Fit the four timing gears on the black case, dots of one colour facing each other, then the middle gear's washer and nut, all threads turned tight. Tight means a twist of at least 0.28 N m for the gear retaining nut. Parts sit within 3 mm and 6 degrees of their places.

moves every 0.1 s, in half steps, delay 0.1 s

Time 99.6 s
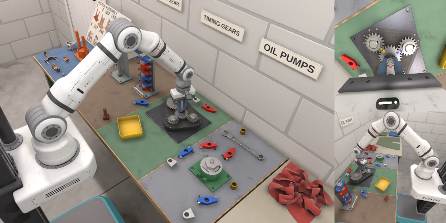C543 R518732509500600501406500466018e462611468

R499500499500608500500
R499500499500608500500
R499500499500608500500
R499500499500610500500
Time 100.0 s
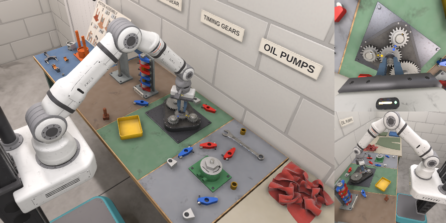C543 R518732509500600501406500535018e462611468

R497500500500610500500
R497500500500608500500
R497500500500608500500
R497500500500608500500
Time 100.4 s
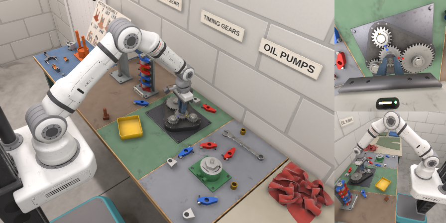C543 R518733509500600500459500591018e462611469

R496500501500610500500
R496500501500610500500
R497500503500608500500
R497500503500604500500
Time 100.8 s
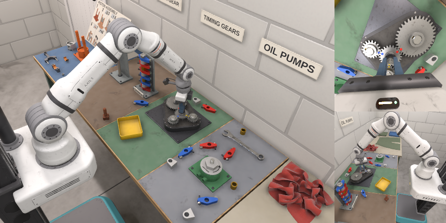C543 R518733509501600500537500593018e462611469

R497500503501582499500
R497498503501558499500
R497498503501544501500
R497498503501542501500
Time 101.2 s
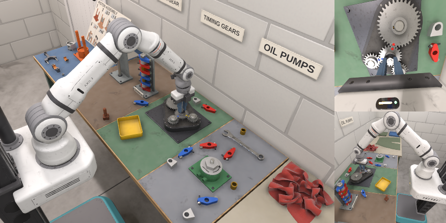C543 R518733509501600500584500555018e462611469

R497498503501542499500
R498498504501542499500
R498498504500542500500
R498498504501542501500
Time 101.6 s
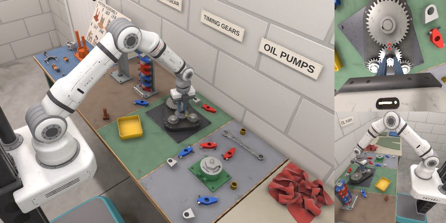C543 R518733509501600500596499527018e462611469

R500500500500492500500
hold
hold
hold
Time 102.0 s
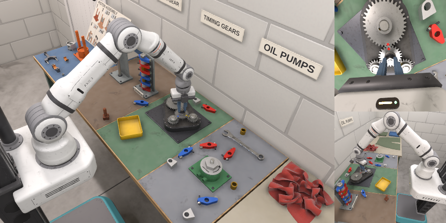C543 R518733509501600500598499522018e462611469

hold
R499500501500504500500
R499500501503512500500
R500500503503516500500
R499500501500516500500
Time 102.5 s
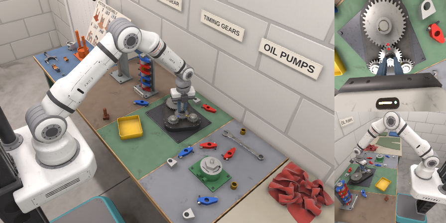C543 R518733509501600500598499519018e462611469

R499500501500512500500
hold
hold
R499500501500504500512
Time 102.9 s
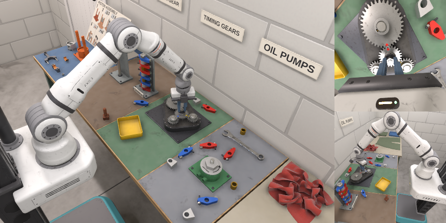C543 R518733509501600500599499514018e462611469

hold
hold
hold
R500498500
hold
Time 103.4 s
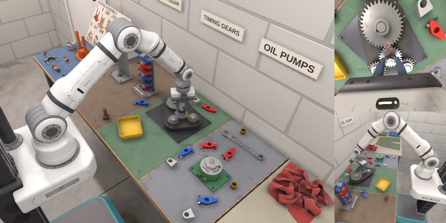C543 R518733509501600500599499513030e462611469

R500494500
R500488500
R499474499501498499540
R497458497501494499500
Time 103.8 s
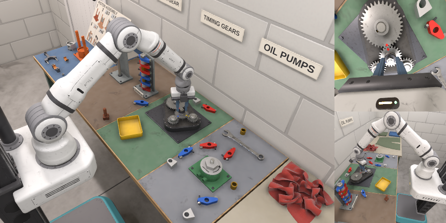C543 R518732509501600500599499512030e462611468

R492446494503486494500
R483444488506476489500
R474440481509464483500
R467438476509456478500
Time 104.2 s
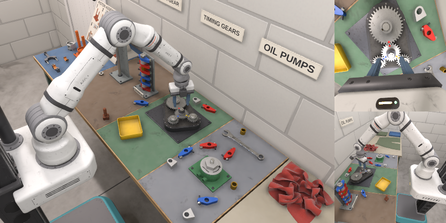C543 R516722508505600503597495522057e456602465

R461438473508452476500
R459440473505452476500
R460444472504454477500
R463448472502458479500
